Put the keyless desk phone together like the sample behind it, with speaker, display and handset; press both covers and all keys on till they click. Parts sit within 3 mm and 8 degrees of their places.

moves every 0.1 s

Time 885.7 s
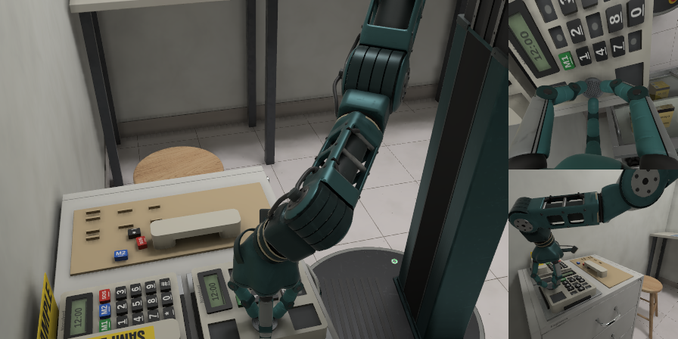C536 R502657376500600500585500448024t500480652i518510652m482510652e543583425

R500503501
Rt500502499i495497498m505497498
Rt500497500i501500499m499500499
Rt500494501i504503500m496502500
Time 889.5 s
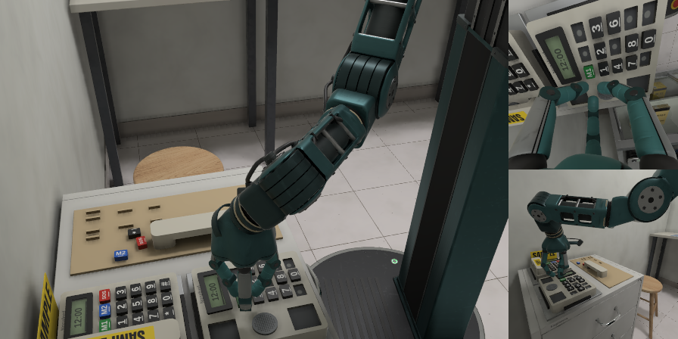C536 R495652382501600496587497451016t500483653i514508652m486508652e541591436

R456501540494495499500
R456501539493495499500
R456500539493495499500
R456499539493495500500
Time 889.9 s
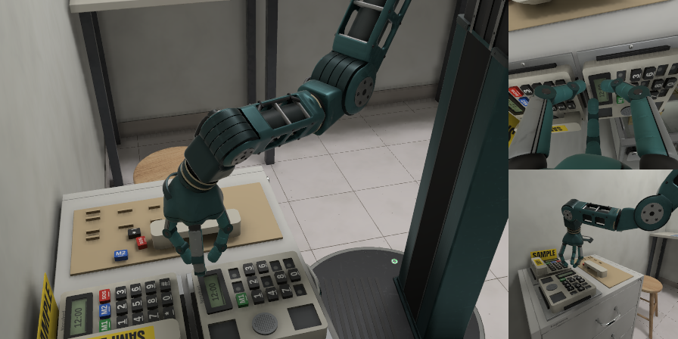C536 R473652402504599485591490460028t500478652i519511653m481511652e535596450

R456499540493495500500
R457500540493495499500
R456501539493495500500
R456501538493495500500
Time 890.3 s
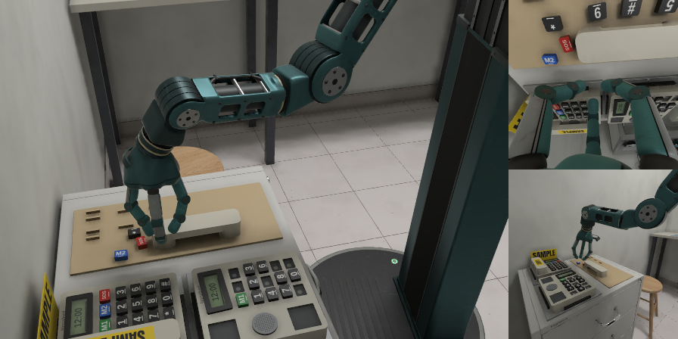C536 R454652420507596475594485468028t500478652i519511653m481511652e525595460

R460503536494495500500
R465506532494496501500
R478511521
R491514509499499501500
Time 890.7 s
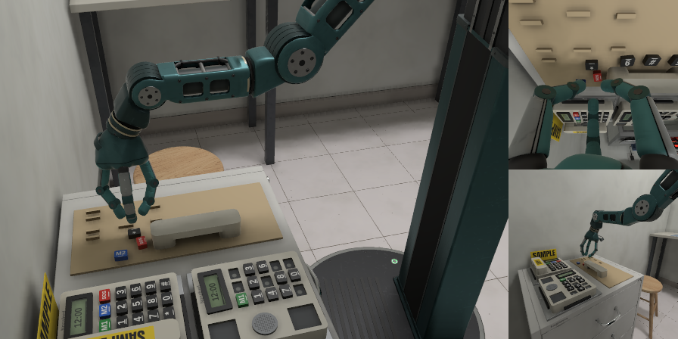C536 R440655433508594467595483475028t500478652i519511653m481511652e515589466

R498510501
hold
hold
hold
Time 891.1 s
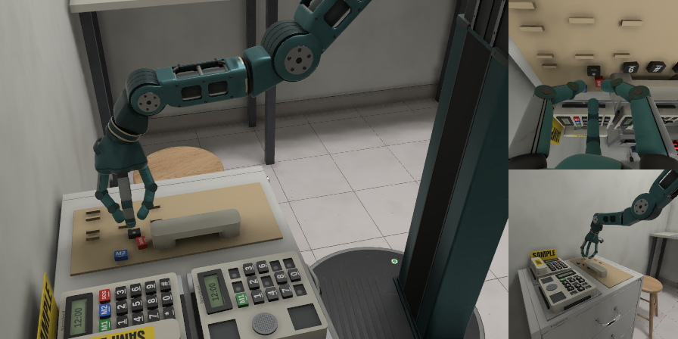C536 R439657434508594467596483476028t500478652i519511653m481511652e514589466

R501509500
R501517500
R501517499
R500512499
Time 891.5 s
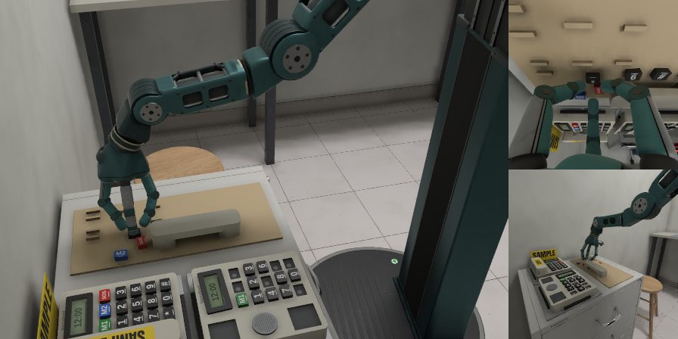C536 R440662434508594467596483476028t500478652i519511653m481511652e513588466

R499507500
hold
hold
Rt500503500i497498500m502499500
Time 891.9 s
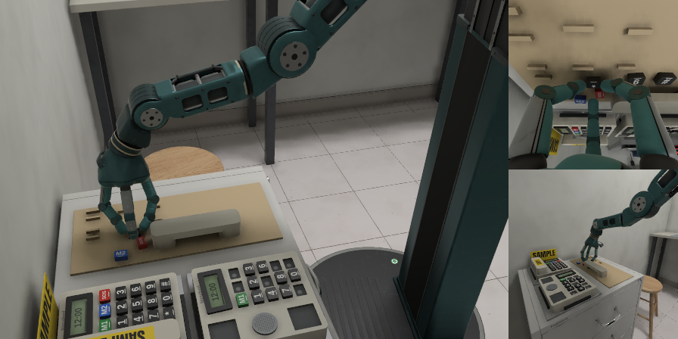C536 R439664434508594467596484476028t500478652i519511653m481511652e512587466

R501500500t500505500i495497500m504498500
hold
Rt500505500i496498500m504498500
R500500500500500499500t500501500i499499499m501500500
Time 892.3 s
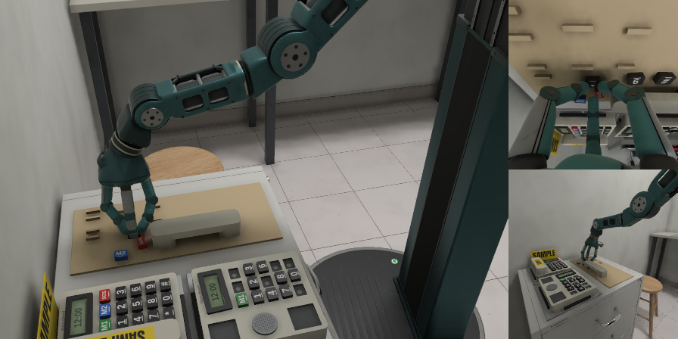C536 R440664434508594467596484476017t500483653i515509653m485509652e512587466

Rt500503499i495497498m504498499
Rm503498498
Ri495497498
hold
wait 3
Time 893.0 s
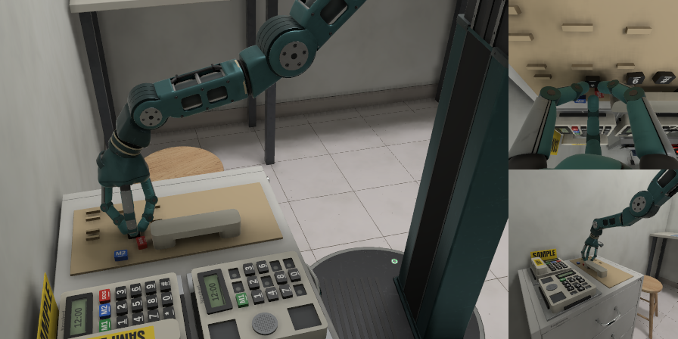C536 R440664434508594467595483476015t500483652i515508653m488507650e512586466

R500496500e501497500
R500488500e501489500
R500480500e501483500
R500475500e503482501
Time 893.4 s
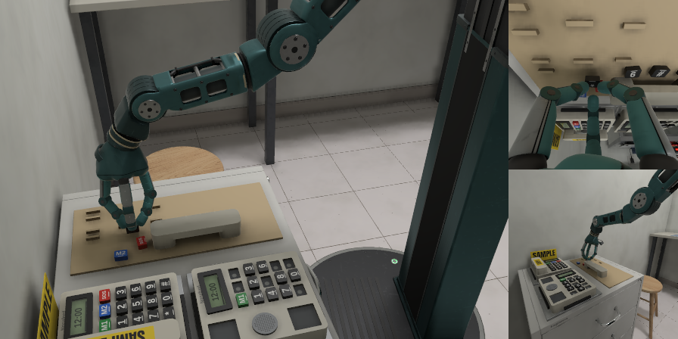C536 R440659434509594467595483476015t500483653i514508653m488507650e512583466

R501478500e502482501
R500480500e501481500
R500481500e500481500
R499481500e500480500
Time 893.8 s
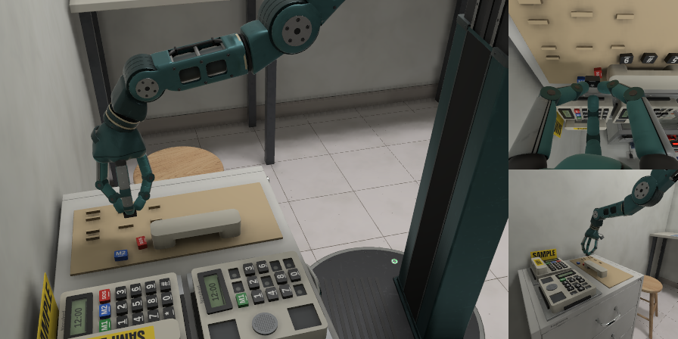C536 R440649434508594467595483476015t500483653i514508653m488507650e513575466

R500483500e499480500
R500487500e498478499
Re498486499
hold
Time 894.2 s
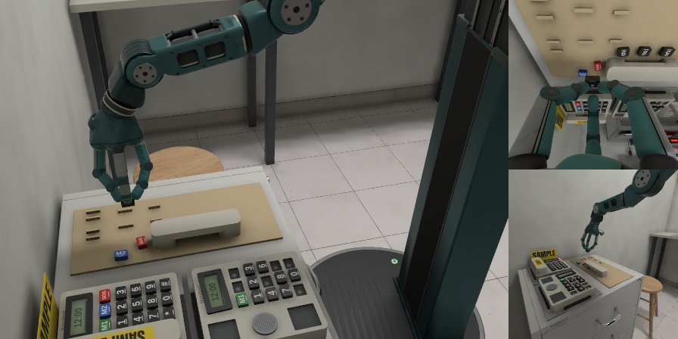C536 R440644434508594467595483476015t500483653i514508653m488507650e512566466

hold
hold
hold
R504494498500502500500
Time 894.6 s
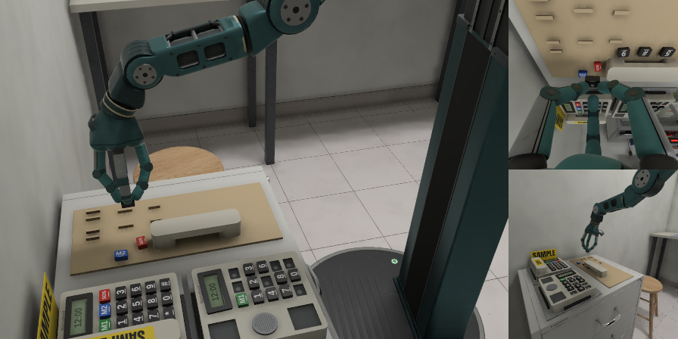C536 R440644434509594467595483476015t500483653i514508653m488507650e512567466

R511489495501506500500
R526492487503514499500
R540497479505522499500
R548499475505527499500
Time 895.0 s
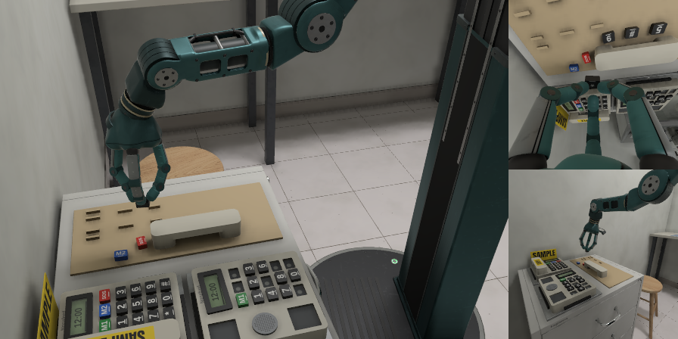C536 R450641428503595470588484456015t500483653i514508653m488507650e524575463

R550500473504529499500
R550500473504530500500
R550500474503530500500
R550501474502529500500
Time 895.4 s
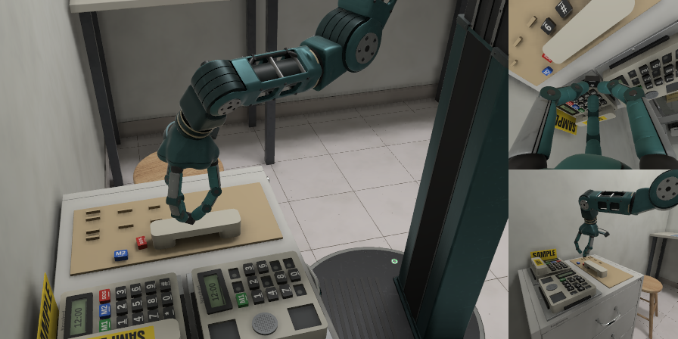C536 R471641416490597477560487421015t500483653i514508653m488507650e539581458

R550501473501529500500
R549500470499528502500
R546499468496527503500
R540498462491524504500
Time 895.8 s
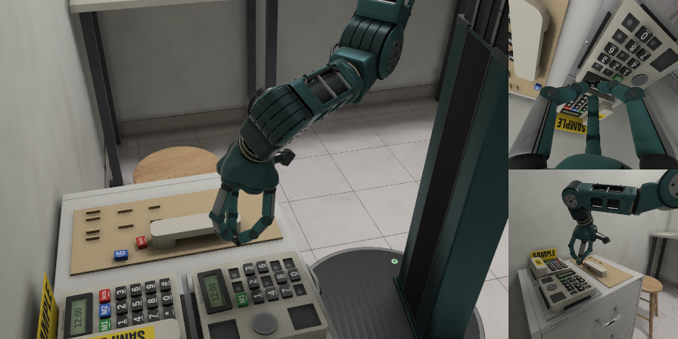C536 R492641404477596482522487403015t500483653i514508653m488507650e547582451

R535498457488520504500
R537505462489521502500
R539514473492522500500
R534524494500519498500
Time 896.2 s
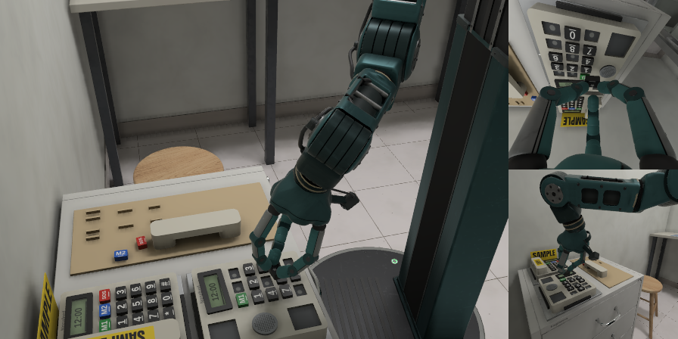C536 R506642389466591477495474404015t500483653i514508653m488507650e552580444

R526529512507514496500
R515524515507508496500
R505516509504503497500
R501509504502501498500
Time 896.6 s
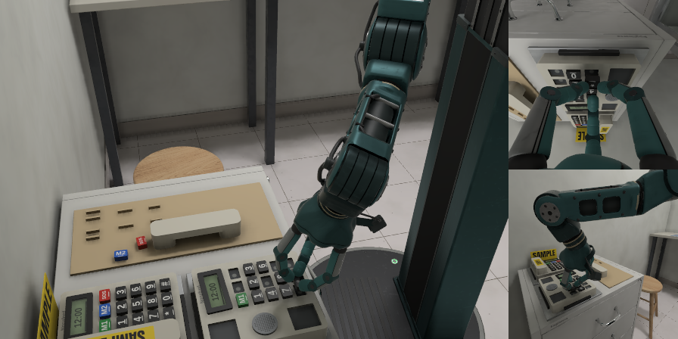C536 R515654392466594491476482404015t500483653i514508653m488507650e553578440

hold
hold
hold
R501502499500499502500
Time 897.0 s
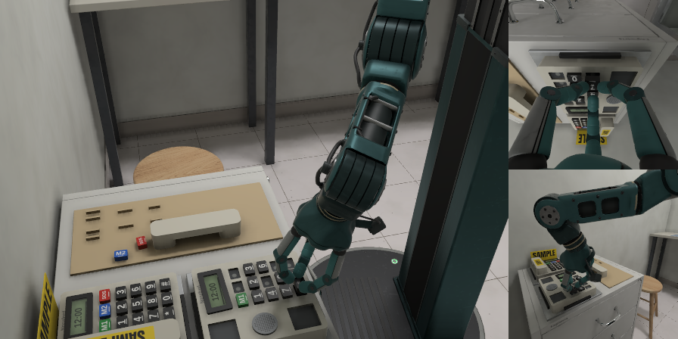C536 R515654393467594492476483405015t500483653i514508653m488507650e553577440

R501504499501498504500
R501504499
R500503499
R500503500
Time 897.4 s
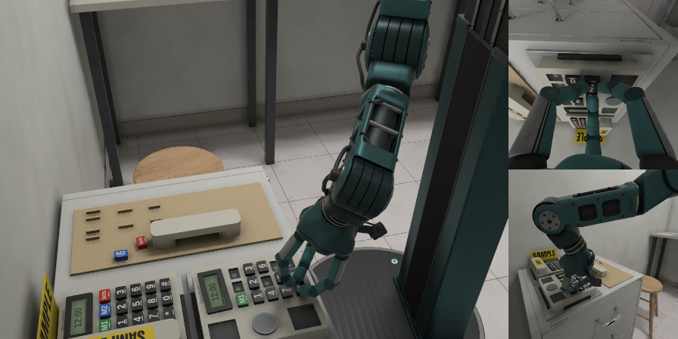C536 R516656392464593492478483404015t500483653i514508653m488507650e553577438

R500502501
Rt500501499i498499499m498501501
R500501500t500498499i502501499m495503501
Rt500495500i505503500m493504502
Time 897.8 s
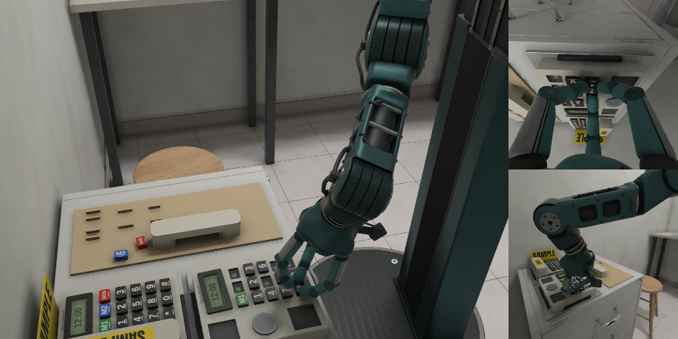C536 R516657392464593492478483404018t500482652i515508652m485509651e553577438

Rt500495500i506503500
hold
hold
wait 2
R500498500
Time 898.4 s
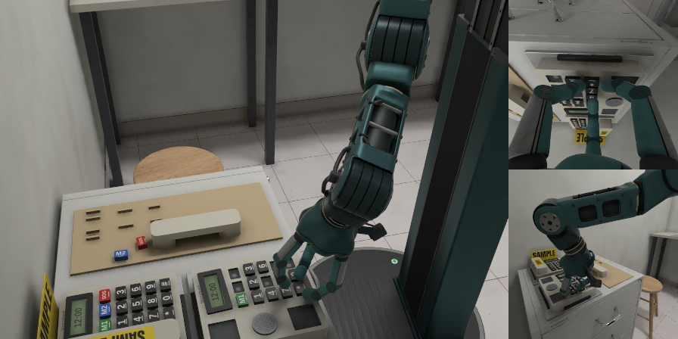C536 R516657392464593492478483404028t500477652i520511652m481511652e553577438

R500496500t500502500i498499500m502499500
R501496501t500504500i496498500m504498500
R502498502t500504500
R503500502t500504500i496498500m504498500
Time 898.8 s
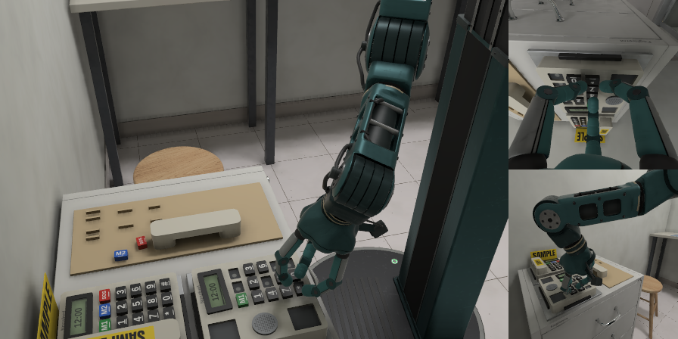C536 R516655393464593492478483404021t500481652i517510652m484509652e554577439

R502500501t500504500i496498500m504498500
R501500501t500504500i496498500m504498500
Rt500504500i496498500m504498500
R500502500t500504500i496498500m504498500
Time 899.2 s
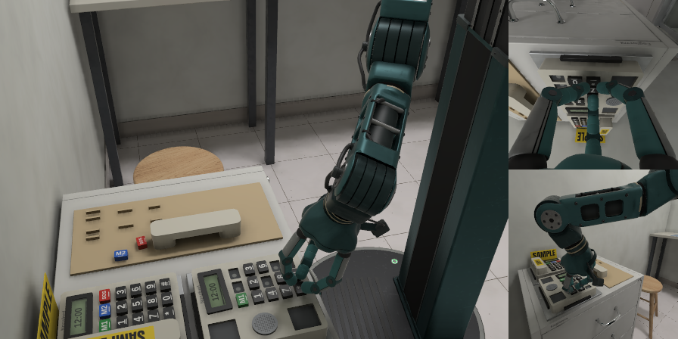C536 R517655393464593492478483404012t500486652i513507652m488507652e554578440

R500504500t500504500i496498500m504498500
R500504500t500504500i496498500m504497500
R500503500t500504500i496497500m505497500
R500504500t500504500i496498500
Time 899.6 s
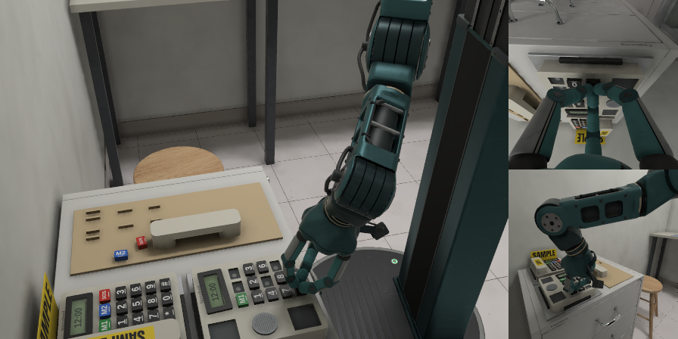C536 R517657393464593492478483404002t500491652i509505652m492504653e554577439

R500505500t500504500i496498500
R500507500t500502499i496498498m505497497
R500508500t500504498i494497497m508495496
hold
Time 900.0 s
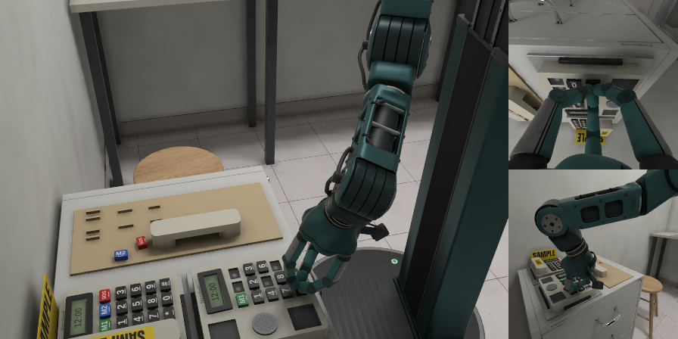C536 R517657393463593492478483404000t500492652i507504652m493504653e554577438

hold
hold
hold
hold
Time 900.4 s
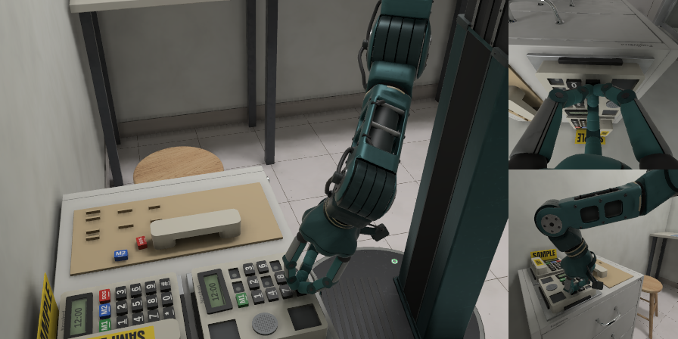C536 R517657393463593492478483404000t500493652i506504652m493504654e554577438

hold
R500498501t500503499i496497498m506496496
R499489500499501500500t500492501i506503500m496502499
R490479495493507500500t500474501i522513501m478513500
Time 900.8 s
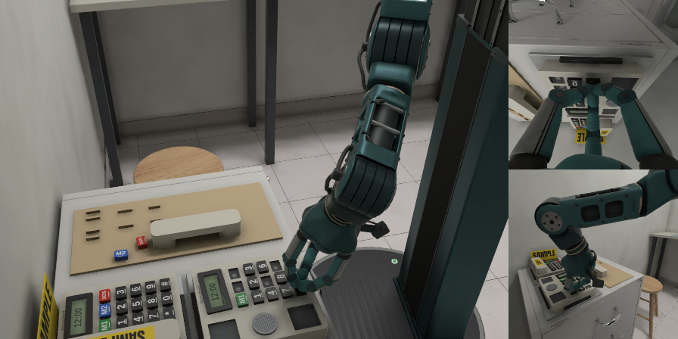C536 R517655393464593492477482404001t500491653i508504653m493504653e554578440

R482475494486514498500t500469500i531518500m468518499
R477483503485521496500t500472499i526515499m473516499
R476493512487527494500i515509499m484509499
R476499516490530493500
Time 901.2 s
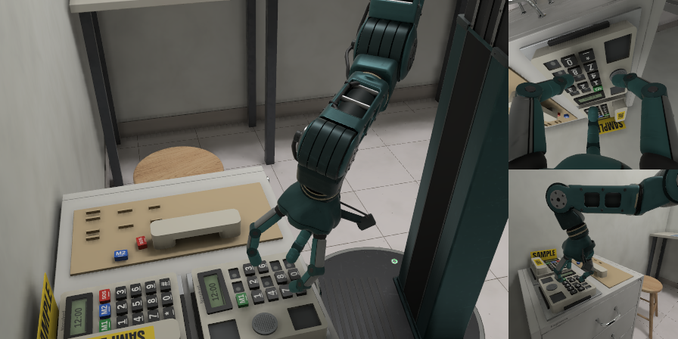C536 R508648394464592484449466421070t500456652i537521652m463521652e550580447

R477500517491530492500
R478500519492530492500
R480500522493530492500
R482500525494531491500
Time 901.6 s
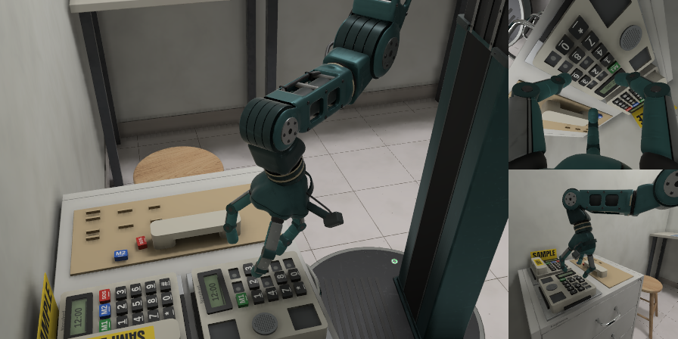C536 R498648402469594488416467458074t500454652i539523652m461523652e544581452

R483501526496531490500
R484501526497531490500
R485501525497530490500
R484501524497530491500
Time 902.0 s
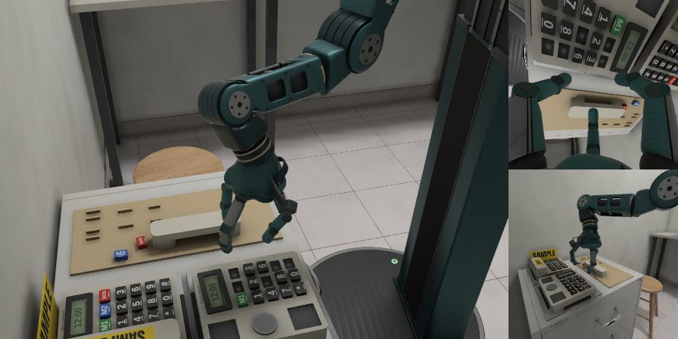C536 R492648414480598495402480504074t500454652i539523652m461523652e538581458

R482500522497531492500
R481500520497532493500
R480500519497532494500
R479500519498532495500
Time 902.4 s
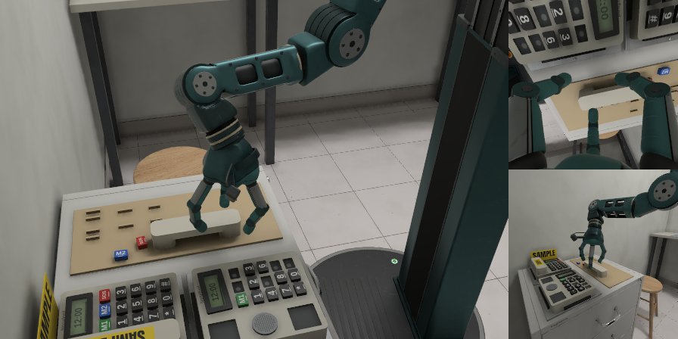C536 R484648424489599497414492550074t500454652i539523652m461523652e533580464

R479500518498532495500
R479500518499532496500
R479500518499531496500
R480501517500530496500
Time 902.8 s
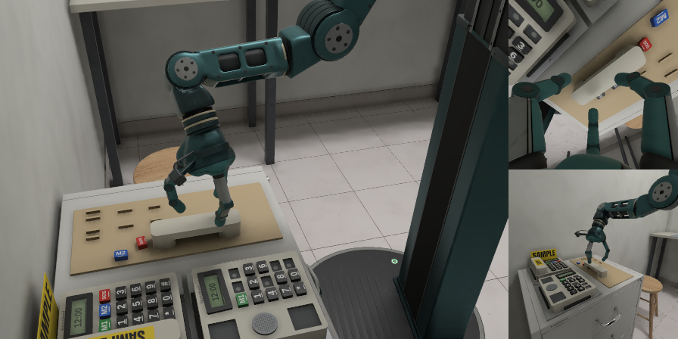C536 R475648432496600499448499585074t500454652i539523652m461523652e530580469

R482503516500528496500
R488508511500519498500
R493512506500510499500
R498509502
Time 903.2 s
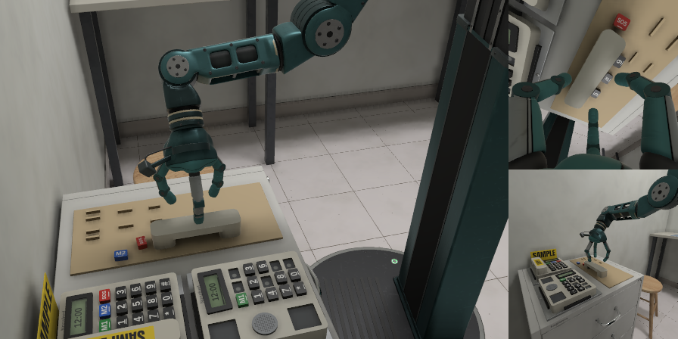C536 R469652437500600499476501597074t500454652i539523652m461523652e527579471

hold
hold
R500500500
hold
R500501500
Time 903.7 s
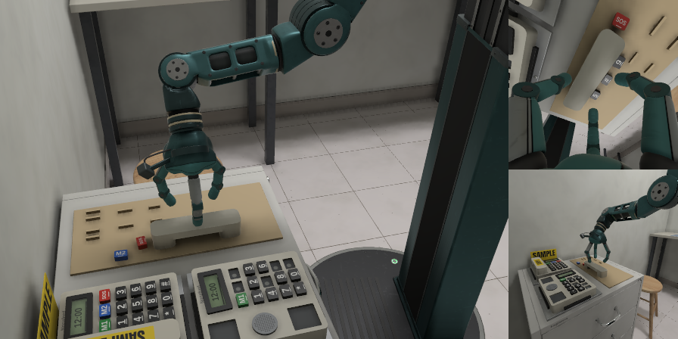C536 R469652437500600499476501597074t500454652i539523652m461523652e527579471

R500507500
R500514500
R500516499
R500514499501501500500
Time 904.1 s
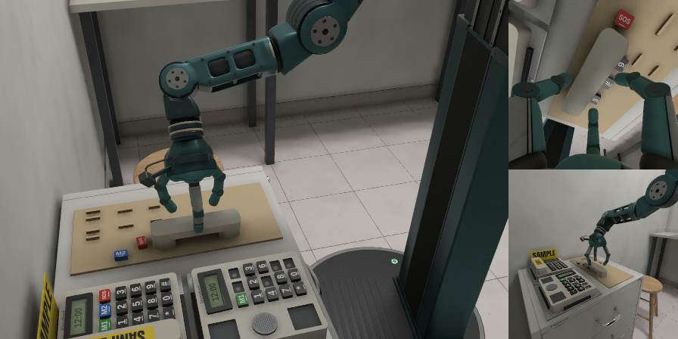C536 R469657437500600500476500597074t500454652i539523652m461523652e525577471

R500511500
R500509500500500500500
R500505500
hold
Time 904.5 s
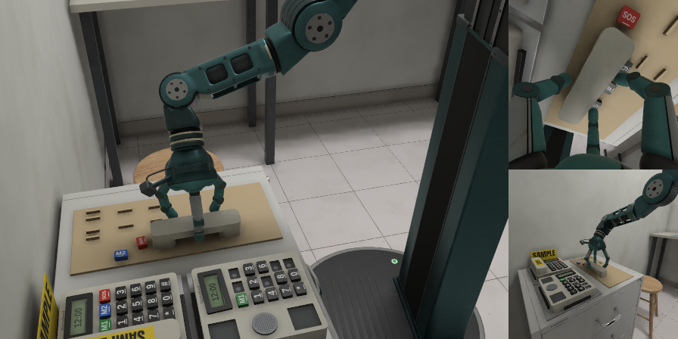C536 R469661437500600500477500597074t500454652i539523652m461523652e523576470

hold
Rt500505500i496498500m504498500
hold
Rt500505500i496497500m504498500
Rt500505500i496497500m504497500
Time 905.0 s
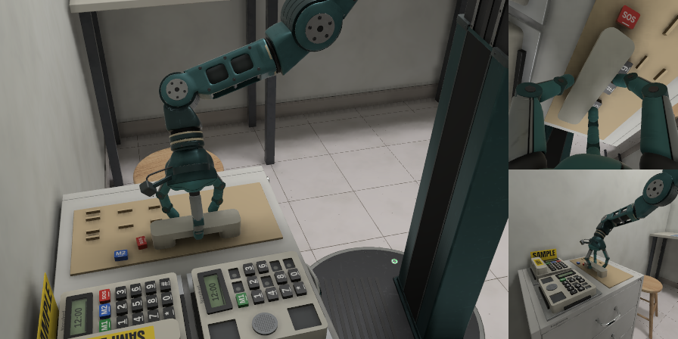C536 R469661437500600500477500597066t500459652i536521653m464521653e523576470

Rt500505500i496497500m504497500
Rt500500501i496497500m504497500
Rt500499500i500500499m505497500
Ri501500500
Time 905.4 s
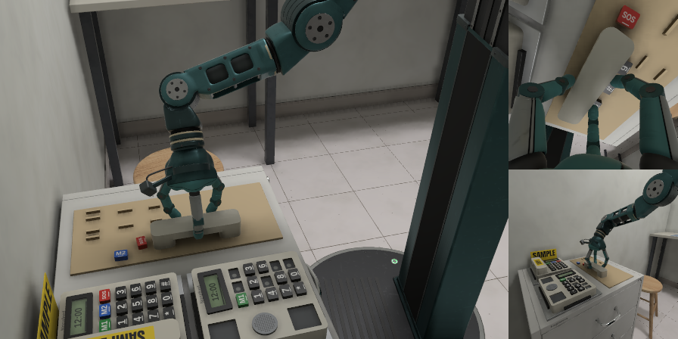C536 R469661437500600500477500597060t500460653i533519652m468518653e523576470

Rt500503499i498499499m501499499
Rt500508498i492496498m505497498
Rt500512497i487493496m510494496
Rt500514497i486492496m513492496
Ri489493497
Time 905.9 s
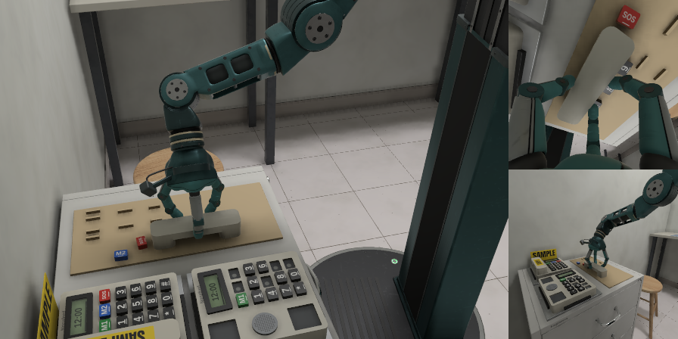C536 R469661437500600500477500597054t500461652i529517651m471517651e523576470

Rt500513497i491494498m510494497
Ri492495498m508494497
Ri493495497m508494497
Ri493494497m508494497
R500496500i493494497m507493497
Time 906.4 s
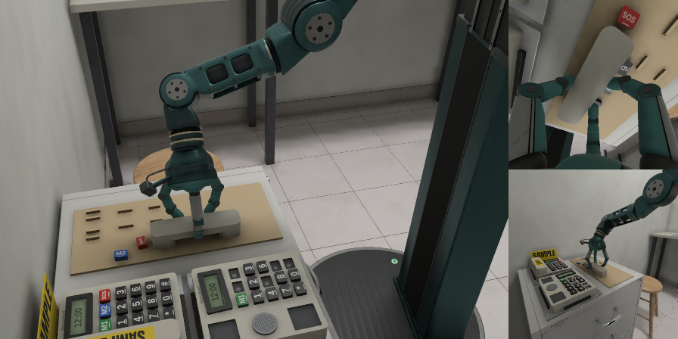C536 R469661437500600500477500597052t500460653i528516651m472516651e523576470

R500488500i493494497m507493497
R503477495i493493497m507493497
R508467487i493493497m507492497
R516467475i494493498m506492498
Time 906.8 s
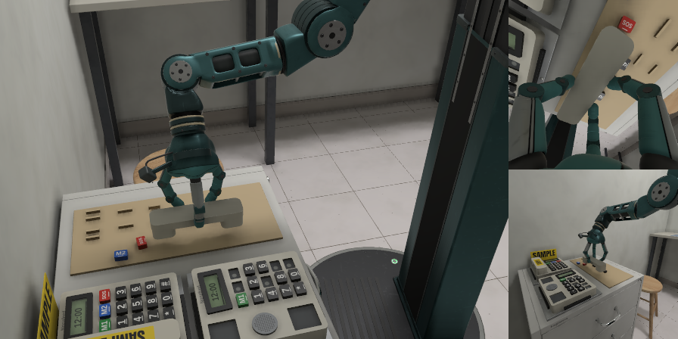C536 R471652434500600500477500597052t500460653i528516651m472516651e528579470

R523479462i494493498m506492498
R527491454i494492497m506491497
R528496451i494492497m506491497
R528499451i494492497m506491497
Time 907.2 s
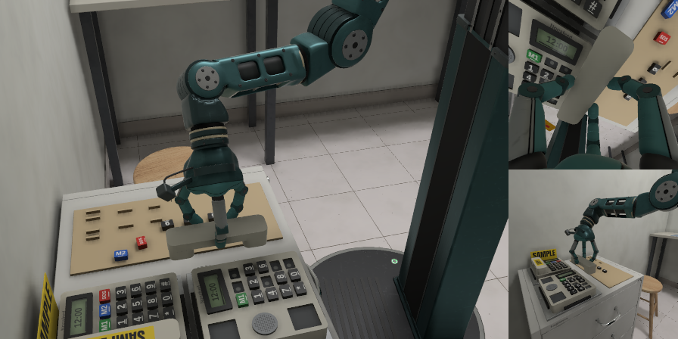C536 R483646412500600501477499597052t500460653i528516651m472516651e535581464

R528500451i495492498m505491497
R528500451i495492498m505491497
R528500451499500499500i495492498m505490497
R527500452i495492497m505490497
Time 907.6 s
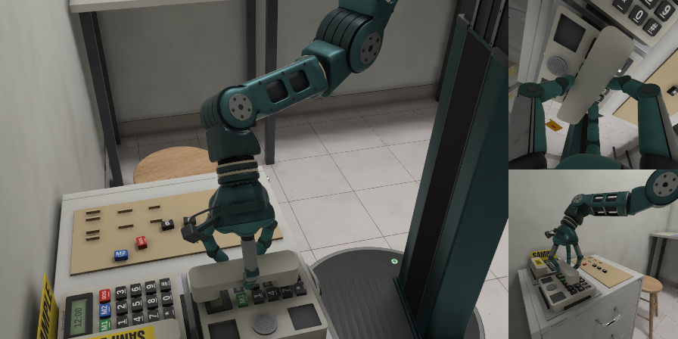C536 R495646390501600501477500597052t500460653i528516651m472516651e537579454

R526502456i495491498m504490498
R519507468i496491498m504490498
R509512485t500514496i496491498m504490497
R502512496i496491498m504490497
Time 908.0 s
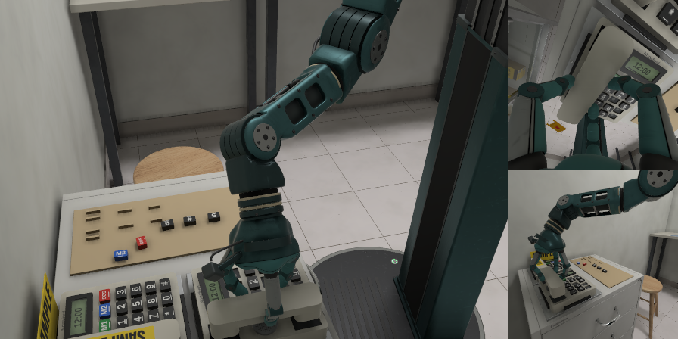C536 R501650379501600501477500597052t500460653i528516651m472516651e538575445

Ri496491498m504490498
Ri496491498m504490498
R500499501i496491498m504490498
Ri497490498m504490498
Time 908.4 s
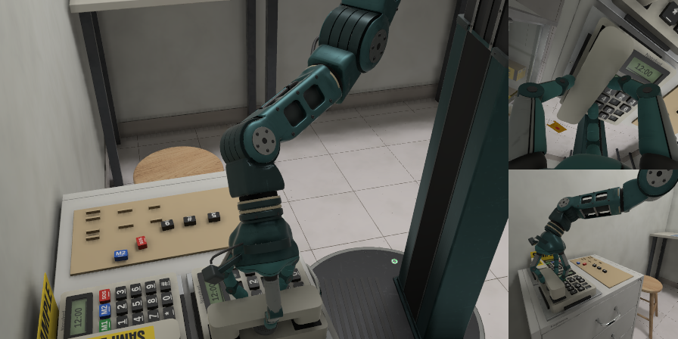C536 R501651379501600500477500597053t500461653i528516651m472516651e537575445

Ri497490498m504490498
R500501500i497490498m504490498
R501503501499499500500i497490498m504490498
R501504501499499501500i497490498m504490498
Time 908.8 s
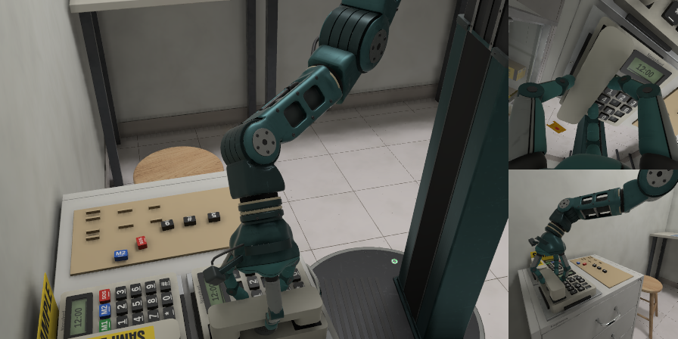C536 R502652379501600499476501597053t500461653i528516651m472516652e538575445

R500505501i497490497m504490497
R500505500i497490497m504490497
R500504500i497490498m504490497
R500503500i497490498m504490497
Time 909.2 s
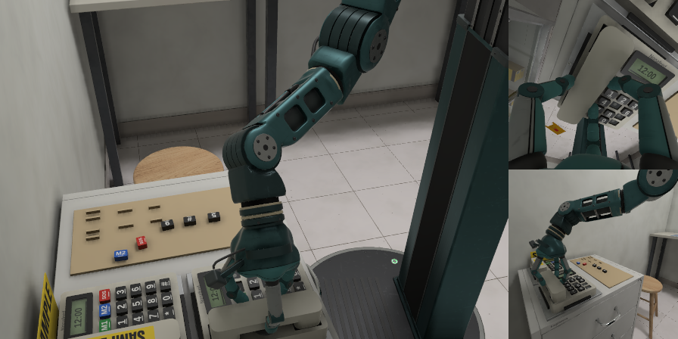C536 R501654379500600499476501597053t500461653i528516651m472516651e537575445

R500502500i497490498m504490497
R500502500t500507498i498495499m502495499
Rt500501500i499500500m500500501
Rt500499500i501500500m499500500
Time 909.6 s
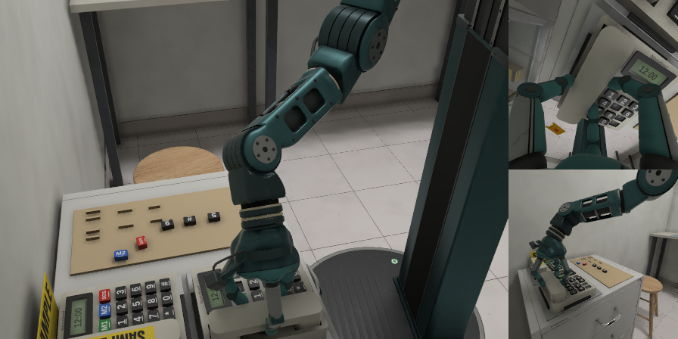C536 R501655379500600499476501597055t500459653i529517651m472516652e537575444

Rt500499500i502501500m499501500
Rt500499500i502501500m498501500
Rt500498500i503502500m497502500
Rt500496500i507504501m492505501
hold
Rt500499500i505503501
